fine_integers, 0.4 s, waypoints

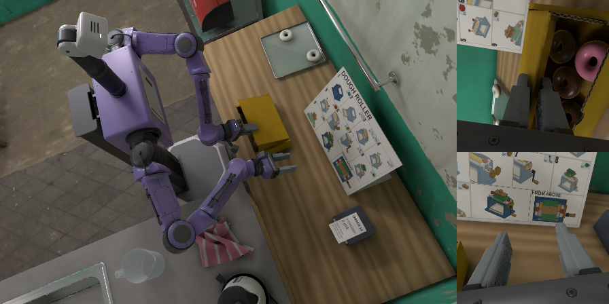R 527 -374 156, 92 -10 -37, 4 -94 34, 54. L 445 -179 137, 83 2 -56, -56 -1 -83, 14. Base. Camera 405 -706 1410, -7 35 -94, 93 -31 -18
52708,-37355,15638,23825,3225,15806,5438,44501,-17940,13702,-16448,16095,-8587,1426,0,0,0

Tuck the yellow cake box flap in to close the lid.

52764,-37327,15538,23832,3220,15797,5438,43401,-18027,11599,-16790,16434,-8228,2398,4,0,0
